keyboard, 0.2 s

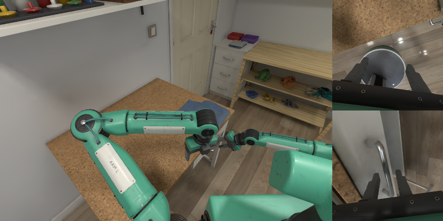R 299 853 634, -64 69 33, 52 71 -48, 34. L 104 589 387, -4 100 9, 94 1 33, 80. Base. Camera 1555, -3 66 75, 100 4 0

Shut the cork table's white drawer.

R> d18 r19 s10
